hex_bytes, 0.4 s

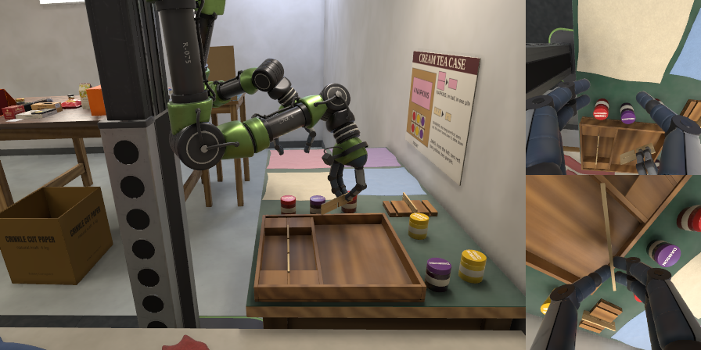R 194 384 847, -5 100 6, -63 -7 77, 0, tips 0 -10 144, 12 7 146, -12 7 146. L 81 325 1074, 0 100 0, 100 0 -2, 61, tips 0 40 145, 12 -39 146, -12 -39 146. Base. Camera 487, -2 35 93, 100 5 0

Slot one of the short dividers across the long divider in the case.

B0C7D38148137B3B3EFFF8008008008008008008008008007FF808800800800800835800800800800800800800800800800800800
